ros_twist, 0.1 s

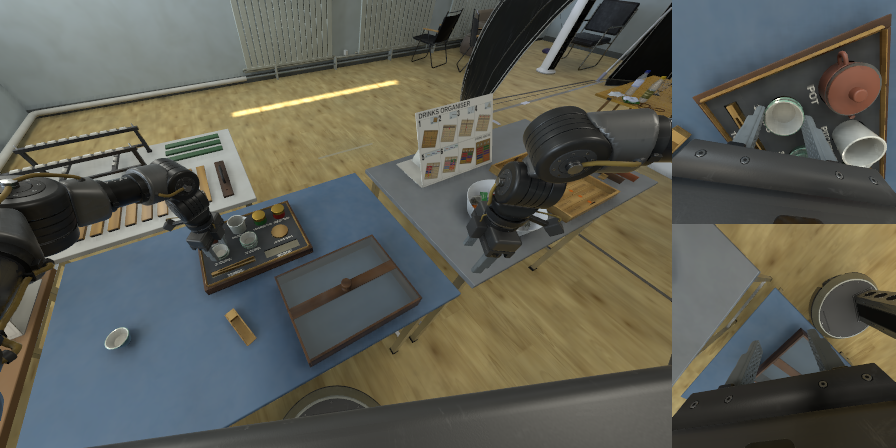R 400 -360 222, 0 0 -100, -98 22 0, 64. L 604 314 56, 0 0 -100, 97 -23 0, 52. Base. Camera 127 -9 693, 65 -7 -76, -11 -99 0

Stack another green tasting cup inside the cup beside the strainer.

right_twist: {linear: {x: 0.000, y: 0.000, z: 0.000}, angular: {x: 0.00, y: 0.00, z: 0.00}}
right_gripper: {position: 0.064}
left_twist: {linear: {x: 0.000, y: 0.000, z: 0.000}, angular: {x: 0.00, y: 0.00, z: 0.00}}
left_gripper: {position: 0.064}
cmd_vel: {linear: {x: 0.000, y: 0.000}, angular: {z: 0.00}}
